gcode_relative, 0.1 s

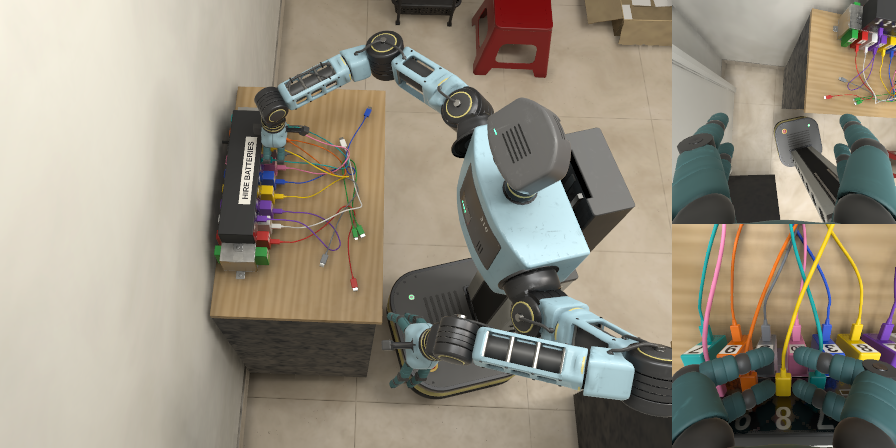R 499 -432 891, 4 -1 -100, 26 96 1, 16, tips 19 -16 109, 19 16 109, -19 16 109, -19 -16 109. L 345 227 1154, 29 -21 -93, -21 -97 15, 112, tips 19 66 131, 19 -66 131, -19 -66 131, -19 66 131. Base. Camera 522 477 2435, -8 -39 -92, -97 22 -1

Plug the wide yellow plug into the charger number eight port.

T1 G91 G1 X-14.7 Y-1.6 Z6.6 A0.0 B0.1 C-2.9 S17.6
T1 M100 (middle) 0.0 -1.0 -0.2
